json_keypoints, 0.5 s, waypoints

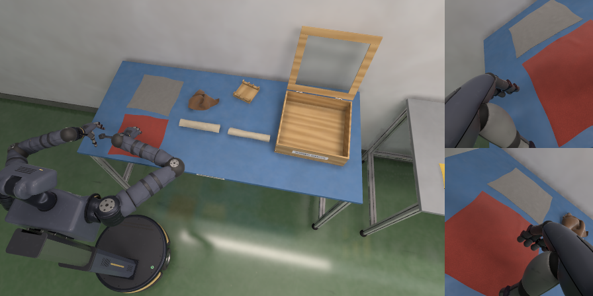R 521 -100 993, 2 10 -99, 100 0 2, 80, tips 15 -1 125, 21 95 126, 4 95 125, -12 94 122, -27 95 107. L 521 98 988, 2 -9 -100, -100 0 -2, 96, tips 15 12 123, 21 -101 126, 4 -107 126, -13 -107 122, -28 -105 102. Base. Camera -156 -778 2341, 46 10 -88, 16 -99 -4
{"right": {"points": [518.9, -112.6, 1112.7, 470.7, -100.3, 992.5, 571.1, -100.3, 994.2], "thumb": [15.0, -0.9, 124.7], "index": [20.9, 94.5, 125.6], "middle": [3.7, 94.6, 125.4], "ring": [-12.3, 94.2, 122.1], "little": [-27.2, 95.5, 106.7]}, "left": {"points": [518.8, 109.5, 1107.9, 463.3, 98.5, 987.2, 579.3, 98.1, 989.7], "thumb": [15.2, 12.1, 123.0], "index": [20.5, -101.2, 125.6], "middle": [4.4, -106.5, 125.6], "ring": [-12.7, -107.4, 121.6], "little": [-28.3, -104.6, 102.1]}, "base": [0.0, 0.0, 0.000]}

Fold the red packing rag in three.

{"right": {"points": [542.2, -145.1, 1072.6, 502.0, -132.5, 952.5, 586.3, -133.8, 953.8], "thumb": [15.1, 7.3, 125.3], "index": [20.9, 90.3, 126.1], "middle": [3.7, 90.7, 125.4], "ring": [-12.3, 93.2, 122.1], "little": [-27.2, 94.5, 107.7]}, "left": {"points": [546.4, 76.1, 1070.9, 498.4, 65.4, 950.5, 599.1, 63.5, 952.6], "thumb": [15.3, 1.3, 124.7], "index": [20.5, -92.2, 125.6], "middle": [4.4, -94.1, 125.7], "ring": [-12.7, -94.3, 121.7], "little": [-27.9, -94.7, 107.5]}}
